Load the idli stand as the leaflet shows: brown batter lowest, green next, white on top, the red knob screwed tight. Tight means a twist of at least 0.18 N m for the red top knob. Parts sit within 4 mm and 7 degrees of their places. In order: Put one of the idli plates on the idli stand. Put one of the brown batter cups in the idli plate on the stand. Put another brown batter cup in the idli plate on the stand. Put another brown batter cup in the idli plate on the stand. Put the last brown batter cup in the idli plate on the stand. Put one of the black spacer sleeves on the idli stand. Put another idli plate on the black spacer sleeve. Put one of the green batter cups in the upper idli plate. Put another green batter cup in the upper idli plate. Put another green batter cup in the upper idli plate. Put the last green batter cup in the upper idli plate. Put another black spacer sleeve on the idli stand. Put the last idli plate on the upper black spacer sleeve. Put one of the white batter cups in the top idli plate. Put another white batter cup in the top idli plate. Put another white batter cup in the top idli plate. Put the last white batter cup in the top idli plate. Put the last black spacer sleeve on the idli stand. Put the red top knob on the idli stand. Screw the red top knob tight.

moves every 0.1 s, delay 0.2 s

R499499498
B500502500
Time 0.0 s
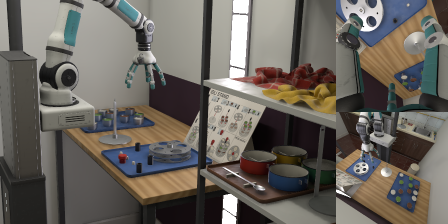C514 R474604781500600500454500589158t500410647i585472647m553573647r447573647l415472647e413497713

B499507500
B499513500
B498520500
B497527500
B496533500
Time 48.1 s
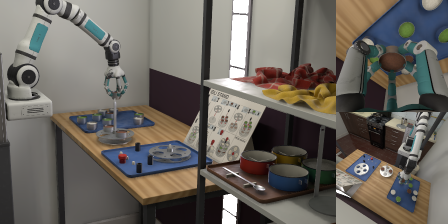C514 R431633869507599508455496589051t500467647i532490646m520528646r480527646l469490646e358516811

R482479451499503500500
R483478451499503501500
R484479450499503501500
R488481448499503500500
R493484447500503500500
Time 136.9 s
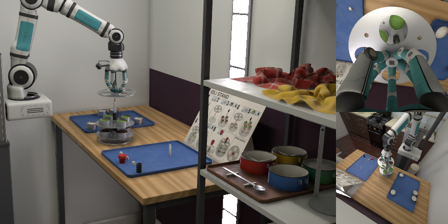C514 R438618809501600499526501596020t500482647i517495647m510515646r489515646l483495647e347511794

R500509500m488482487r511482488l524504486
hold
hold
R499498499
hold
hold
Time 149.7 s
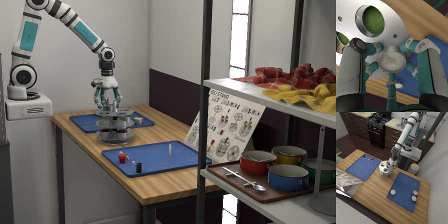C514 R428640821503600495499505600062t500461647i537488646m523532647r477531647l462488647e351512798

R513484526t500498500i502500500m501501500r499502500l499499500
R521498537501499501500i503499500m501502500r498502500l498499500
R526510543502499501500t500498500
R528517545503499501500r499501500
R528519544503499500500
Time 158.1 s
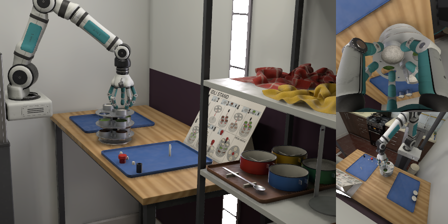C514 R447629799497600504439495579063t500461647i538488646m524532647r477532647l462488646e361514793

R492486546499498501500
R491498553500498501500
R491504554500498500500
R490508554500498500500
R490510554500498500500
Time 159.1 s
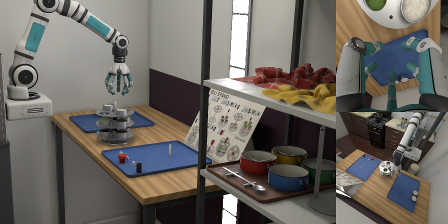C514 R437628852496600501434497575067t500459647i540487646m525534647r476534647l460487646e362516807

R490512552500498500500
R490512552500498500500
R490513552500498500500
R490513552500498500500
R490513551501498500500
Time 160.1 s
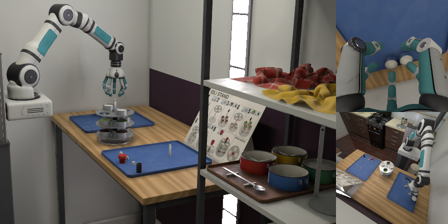C514 R426643909496600497428499570067t500459647i540487646m525534647r476534647l460487646e372534839

R492522543
R494525531
R496526519
R498522508501500500500
R499516502
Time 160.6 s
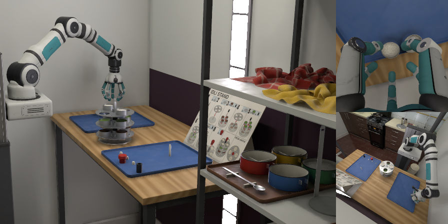C514 R422656929495600497427499568067t500459647i540487646m525534647r476534647l460487646e374549853

R500508499
hold
hold
hold
hold
R500509499
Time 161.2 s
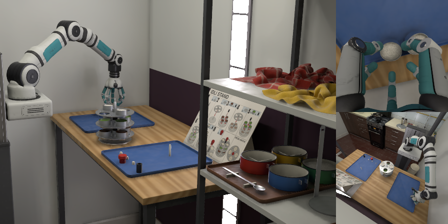C514 R422661930495600498427498568067t500459647i540487646m525534647r476534647l460487646e375552854

R500518499
R500522499
R500519499t500502500i499500500m499499500r501498500l501501500
R499514498t500505500i495501500m497496500r503496500l504502500
R499508498t500505500r503496500
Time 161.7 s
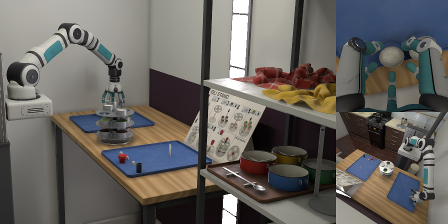C514 R423670930495600498427498568067t500459647i540487646m525534647r476533647l461487646e377556857

R499503499t500505500i496502500m497496500r503496500l504501500
R500500499t500505500i496502500m497496500r503496500l504501500
R500499499t500505500i496502500m497496500r503496500l504501500
Rt500501500i495501500m497496500r500499500l504501500
Ri500499500m500500499l504501500
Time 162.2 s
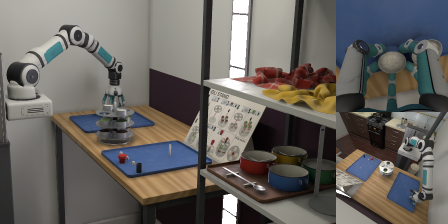C514 R422672930495600498427498568054t500466647i533489647m521529647r480529647l467489647e377558857

Rt500505498i495501498m496495498r504494498l504501499
R500497498t500511496i489504496m492489495r509488495l511504496
R500484494500499500500t500515494i482506492m488484492r512483492l517506492
R502470488t500515494i482506492m488484492l518506492
R505464474500499500500
R508467460i483506493l517505493
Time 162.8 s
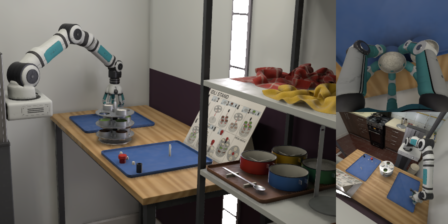C514 R423666928496600498426498568051t500467647i532490646m520527646r480527647l468490646e376553855

R510471451500498500500r512484491
R511475448
R511479447499498500500
R511480447499498500500
R511481446499498500500
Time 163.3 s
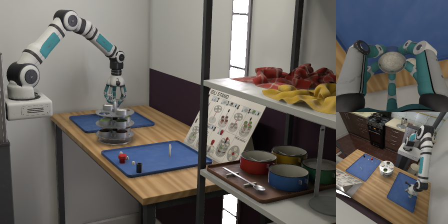C514 R429652903496600498425498566051t500467647i532490646m520527646r480527646l468490646e374536839

R511481445499498500500
R512482445500497500500
R512483446500497500500
R511484446499498500500
R511484446499498500500
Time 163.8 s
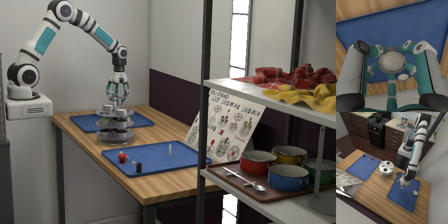C514 R436643875496600498422498562051t500467647i532490646m520527646r480527646l468490646e371525822

R512484445499498500500
R512485445499498500500
R511486445499498500500
R511486445500498500500
R511487447500498500500
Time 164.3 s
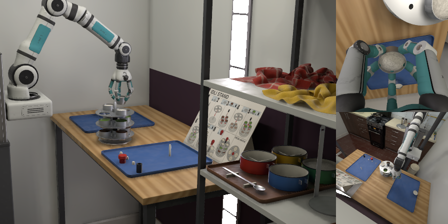C514 R442635847496600497419498559051t500467647i532490646m520527646r480527646l468490646e367519809

R510487450499498500500
R509489458
R507490466499499500500
R504493476
R503495484
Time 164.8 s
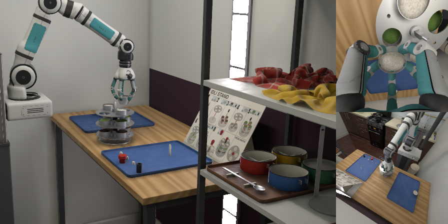C514 R448629823496600497418498557051t500467647i532490646m520527646r480527646l468490646e365516800

R501497492
hold
Ri483505493m490484492r512485492l517506492
hold
R500501499
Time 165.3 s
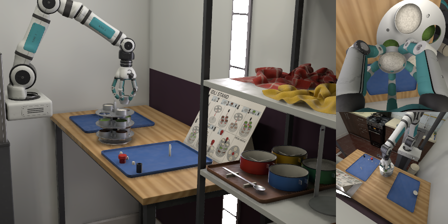C514 R449628819496600497418498557051t500467647i532490646m520527646r480527646l468490646e365516799

R500510499
R500519499
R499522499
R499520499
R499515499
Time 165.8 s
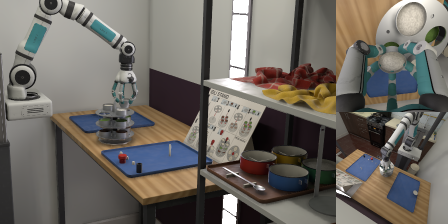C514 R449635819496600497418498557051t500467647i532489646m520527646r481528646l468490646e368518800

R499510499t500511496i487505495m491488495r509488495l513504495
R499505499t500504499i496502499m497496499r503496499l504501499
Rt500499500i501500500m501500500r500501500l499500500
hold
Rt500499500m500500499r500500499
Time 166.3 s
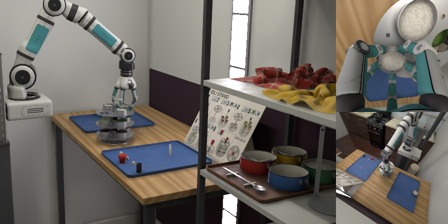C514 R449640819496600497418498557053t500466647i533489646m521528647r480529647l467490646e371519801

Ri501500500m500501500r500500499l500500499
Rt500497500i502499500m501502500r498502500l498499500
Rt500496500i504498500m503504500r497504500l496499500
Ri503499500m502503500r498503500
Ri501500500m501501500l498499500
hold
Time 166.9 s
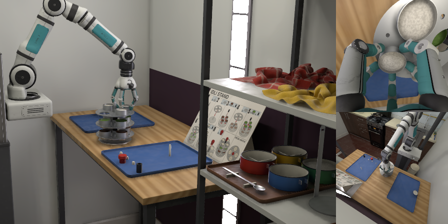C514 R449640819496600497418498557061t500462647i536488646m523531646r478532647l464489646e371519801

hold
R500485500
R499471504
R494470518r500499500
R488481532501501499500t500499499i502499500m500501500r499500500l499500500
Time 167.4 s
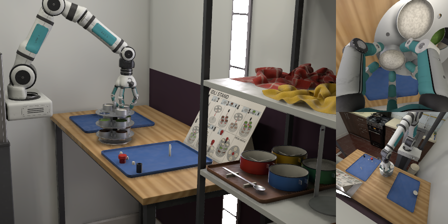C514 R449634819496600497418498557062t500461647i537488646m524531646r477533646l463488646e368517800

R483493544501502499500t500498499i503499500m501502500r498501500l498499500
R480502549501503500500t500498500
R479508551502503500500r499501500
R478510551502503499500m500501500
R478511551502504499500l499500500
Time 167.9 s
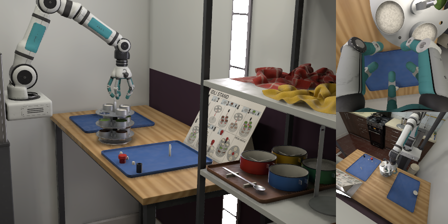C514 R440632842497600498420499560066t500459647i539487646m524533647r476533646l461487646e363516806

R478512551502504499500
R479514550502503499500
R480515550502503499500
R479515549502504499500
R479516549503504499500
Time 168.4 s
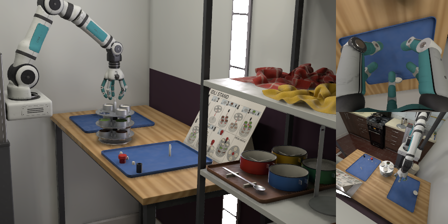C514 R429639870499600500424499565066t500459647i539487646m524533647r476533647l461487646e364519816

R479518548503503499500
R480520548502503499500
R481520547502503499500
R481521547502503499500
R481521545502503499500
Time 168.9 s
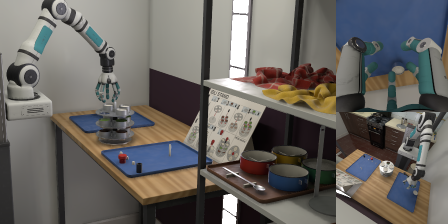C514 R418649897501600502428499569066t500459647i539487646m524533647r476533647l461487646e365526831

R482520542502503499500
R484516536
R487512529501501500500
R491508520501501500500
R494505512
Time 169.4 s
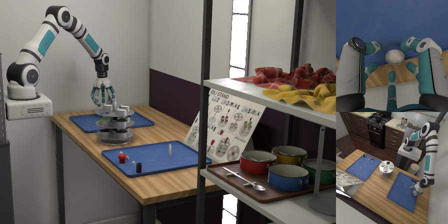C514 R408659918503600504431499572066t500459647i539487646m524533647r476533647l461487646e365535845

R497502505
hold
hold
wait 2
R500508498
R500518498
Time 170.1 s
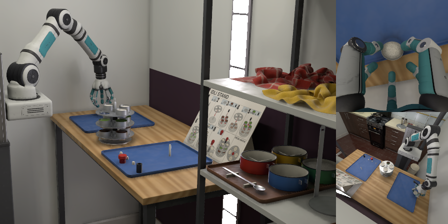C514 R407661922503600504431499573066t500459647i539487646m524533647r476533647l461487646e365537847

R500522498
R500519499t500502500i499500500m499499500r501499500l501500500
R499513499t500505500i496501500m497496500r503496500l504501500
R499509499t500505500
Rt500505500i496502500m497496500r503496500l504501500
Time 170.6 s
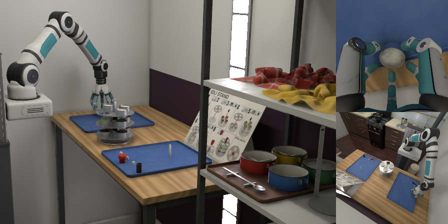C514 R407670922502600504431499573065t500460647i539487646m524533647r476533646l461487646e367542851

R500501498t500505500i496502500m497496500r503496500l504501500
Rt500505500i496502500m497496500r503496500l504501500
Rt500500499i496501500m500499500r501500500l504501500
Rt500499499i500499500r500500499l504502500
Rt500507498i494502498m495493497r505493497l505502498
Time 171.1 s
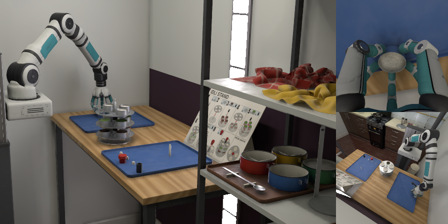C514 R407672922503600504431499573054t500466647i534489647m521529647r479529647l467489646e368542851

R499498497t500512496i487504495m491487494r509487495l512504495
R499488488t500516494i481506492m487483491r512483492l518506492
R499477477501501500500m488483492
R497470464501503500500m488484492
R494469455500504500500t500514495
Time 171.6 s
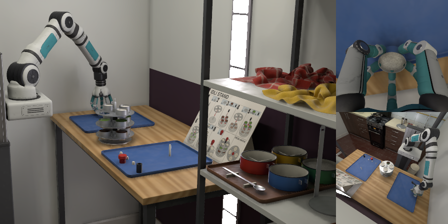C514 R407668917503600505432498573051t500467646i532490646m520528646r480528646l468490646e366538847

R494469451499504500500
R494470450499505500500
R494471450500505500500
R494472449500505500500
R496473448499505500500
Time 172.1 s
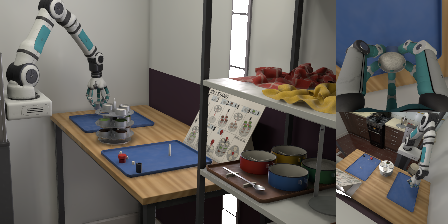C514 R405652892503600505438498579051t500467646i532490646m520528646r480528646l468490646e359521826

R497473448499506501500
R498474448499506501500
R499475447499505500500
R501476446499505500500
R504477446499506500500
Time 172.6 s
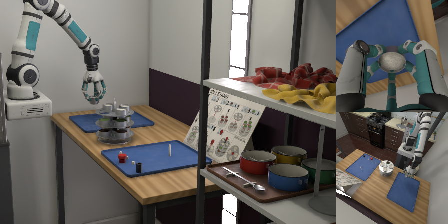C514 R404639865504600505446498584051t500467646i532490646m520528646r480528646l468490646e346512804

R507479446499506500500
R510482446499505500500
R513484446499505500500
R517486446499506500500
R521489446499506500500
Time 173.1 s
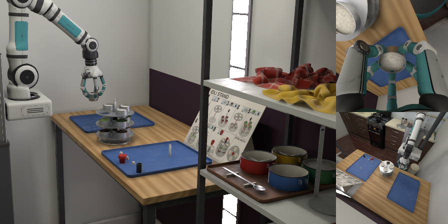C514 R408629837504600505455498589051t500467646i532490646m520528646r480528646l468490646e332510791

R523492447499505500500
R525495450499504500500
R525497453499504500500
R523500460499504500500
R519502468
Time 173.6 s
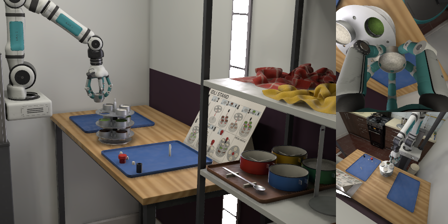C514 R420625810504600505463497593051t500467646i532490646m520528646r480528646l468490646e332510791

R513505479498502500500
R507507488t500515494i483506493l516505494
R502505495
R500501498500500499500
R500499499
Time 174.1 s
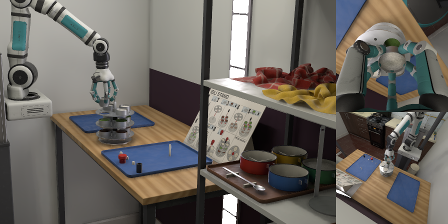C514 R426628801504600503466498594051t500467646i532490646m520528646r480528646l468490646e338510792

hold
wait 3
R501500500
hold
hold
R499499499
